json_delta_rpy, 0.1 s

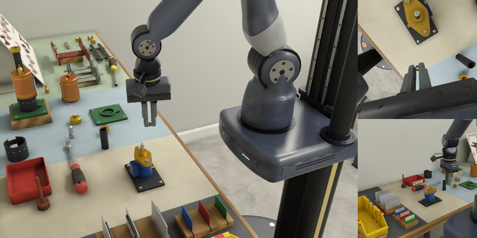R 379 -83 970, -1 0 -100, 97 -26 -1, 9. Base. Camera 667 758 1519, -35 -78 -52, -91 40 0

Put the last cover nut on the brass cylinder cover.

{"arm": {"position": {"x": 6.5, "y": 6.8, "z": 3.8}, "rotation": {"roll": 0.0, "pitch": 0.0, "yaw": 10.5}, "grip": 0.00}}
